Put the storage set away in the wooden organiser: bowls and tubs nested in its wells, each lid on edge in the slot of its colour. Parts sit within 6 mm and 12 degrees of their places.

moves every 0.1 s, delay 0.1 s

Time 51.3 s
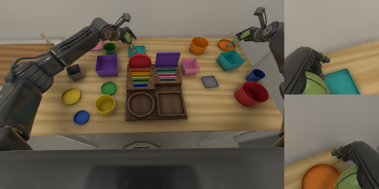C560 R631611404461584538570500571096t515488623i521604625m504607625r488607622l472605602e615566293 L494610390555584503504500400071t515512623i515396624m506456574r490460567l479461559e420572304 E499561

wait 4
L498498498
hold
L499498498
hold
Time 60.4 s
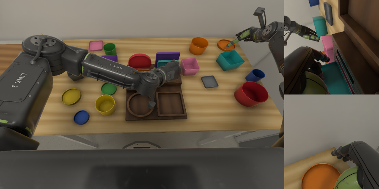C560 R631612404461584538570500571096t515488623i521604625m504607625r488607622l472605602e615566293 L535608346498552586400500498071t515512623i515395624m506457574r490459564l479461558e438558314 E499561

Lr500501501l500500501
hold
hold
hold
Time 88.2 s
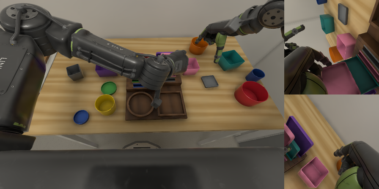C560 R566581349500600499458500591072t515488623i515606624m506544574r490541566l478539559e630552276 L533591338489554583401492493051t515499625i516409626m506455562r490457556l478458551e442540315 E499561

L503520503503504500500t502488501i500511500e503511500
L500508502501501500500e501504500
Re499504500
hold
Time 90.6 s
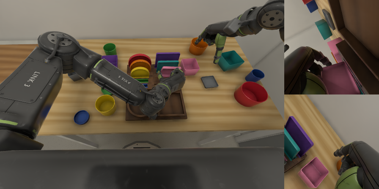C560 R566581348499600499458500591072t515488623i515606624m506544574r490541566l478539559e630553276 L536604336494530595400492496051t515498625i515409626m506455562r490457556l478458551e448556315 E499561

L500502503497500500500
L499502503495500499500
L497502502495500497500
L496503501495500496500
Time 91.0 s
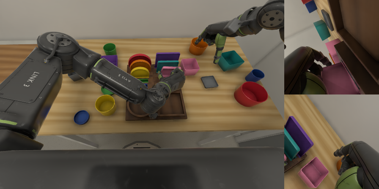C560 R566581348499600499458500591072t515488623i515606624m506544574r490541566l478539559e630553276 L536605337494535593400492496051t515498625i515409626m506455562r490457556l478458551e448556315 E499561

L496503501495501495500
L497503501495501495500e491500500
L498503502495501497500
L498503502494500499500
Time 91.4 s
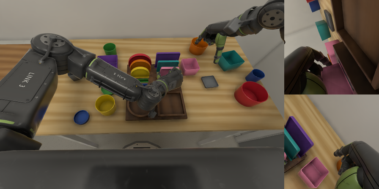C560 R566581348500600499458500591072t515488623i515606624m506544574r490541566l478539559e631553276 L535607338497542591400499498051t515498625i515409626m506455562r490457556l478458551e444557314 E499561

L499502502493500499500
L499503502493500499500
L499502502494500499500t500489500i500510500
Lt499500500i500501500
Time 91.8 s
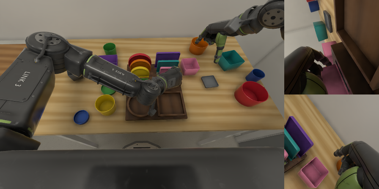C560 R566581348499600499458500591072t515488623i515606624m506544574r490541566l478539559e630553276 L535609339498551586400500498051t515498625i515409626m506455562r490457556l478458551e442556314 E499561

Lt500502500i500498500
Lt500504500i500496500
Lt500504500i500496500
Lt500503500
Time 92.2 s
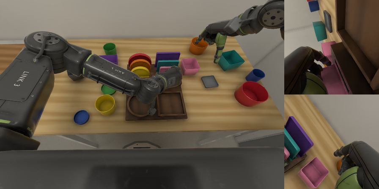C560 R566581348499600499458500591072t515488623i515606624m506544574r490541566l478539559e630553276 L535609339498553585400500498056t515502625i515405626m506455562r490457556l478458551e441556314 E499561

Lt500502500i500498500m500501505r500502504l501502502
Lt500501500i500498500m500501506r500501503l501503503
Lt500501500m500500506r500502507l500502505
Lm500500506r500501504
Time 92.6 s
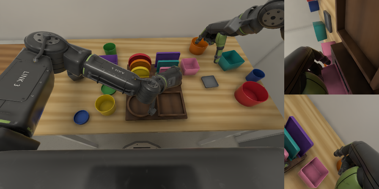C560 R566581348499600499458500591072t515488623i515606624m506544574r490541566l478539559e631553276 L535609339498552585400500498060t515505624i515402625m506456567r490458559l479461554e441556314 E499561

Lm500500506l500500502
Lr500500502l501500502
Lr500500502
L499497496r500500502
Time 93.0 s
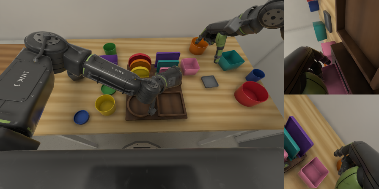C560 R566581348499600499458500591072t515488623i515606624m506544574r490541566l478539559e630553276 L535609339498552585400500498061t515505624i515402625m506456574r490459563l478461557e441556314 E499561

L498492490r500500502l500500502
L494484482499498500500
L486477474497496499500
L472474477494492497500r500501501e482485500
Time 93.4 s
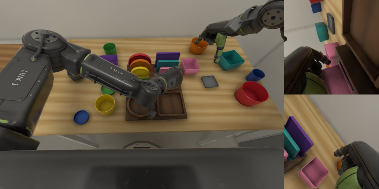C560 R566581348499600499458500591072t515488623i515606624m506544574r490541566l478539559e630553276 L534605334497554584400500496061t515505624i515402625m506456574r490459565l478461559e441555315 E499561

Re500497500 L455476490489487495500e466486495
L444480503485482492500e452489489
L440482510484480490500e445490483
L440484511484480490500e443488478
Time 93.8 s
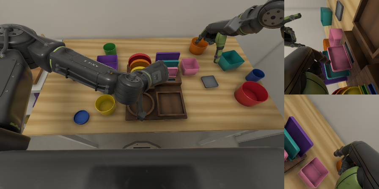C560 R566581349500600499458500591072t515488623i515606624m506544574r490541566l478539559e631552276 L511596332485571569405508471061t515505624i515402625m506456574r490460566l478461559e421549310 E499561

L441483512483480490500
L441484512483480490500
L441483512484480490500
Re500500500 L440484512484480490500e455487460
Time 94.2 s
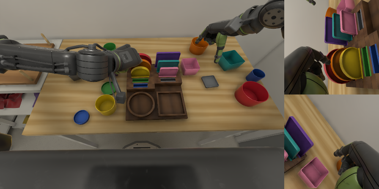C560 R566581349499600499458500591072t515488623i515606624m506544574r490541566l478539559e631552276 L488590335480586548417511446061t515505624i515402625m506456574r490460566l478461559e403544300 E499561

L440485513484480490500e462486459
L440485514484480489500
L440486513484480489500
L441486511485480489500
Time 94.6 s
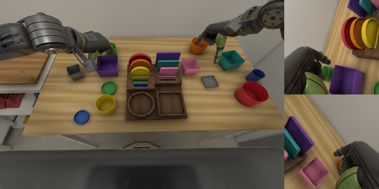C560 R566581349500600499458500591072t515488623i515606624m506544574r490541566l478539559e631553276 L463585340485597520438507422061t515505624i515402625m506456574r490460566l478461559e386540281 E499561

L445488509487482489500
L456491507491485490500
L471494504494490493500
L484497502497494497500
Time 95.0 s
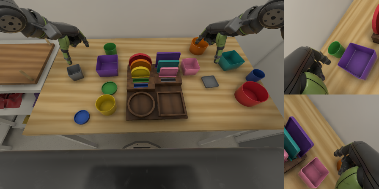C560 R566581349500600499458500591072t515488623i515606624m506544574r490541566l478539559e631553276 L442581343498600501460500408061t515505624i515402625m506456574r490460566l478461559e378540268 E499561

L494498500499497499500
L499499499
hold
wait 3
L502500499
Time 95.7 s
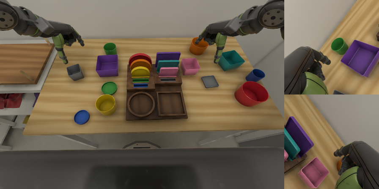C560 R566581349500600499458500591072t515488623i515606624m506544574r490541566l478539559e631553276 L439580344500600500463500407061t515505624i515402625m506456574r490460566l478461559e377541265 E499561

hold
L501500499
hold
hold
B499499500
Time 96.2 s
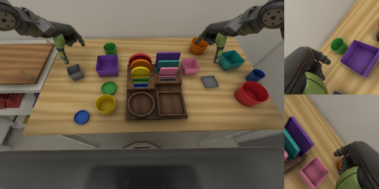C560 R566581349500600499458500591072t515488623i515606624m506544574r490541566l478539559e631553276 L439581344500600500463500407061t515505624i515402625m506456574r490460566l478461559e378541266 E499561

B495493502
B486482506
B477469511
B470460514
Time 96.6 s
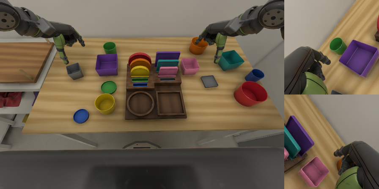C560 R567581348500600499458501591072t515488623i515606624m506544574r490541566l478539559e633553275 L440582343500600499463499407061t515505624i515402625m506456574r490460566l478461559e380541264 E499561

B467455515
B468456515
B472462513
B479472510
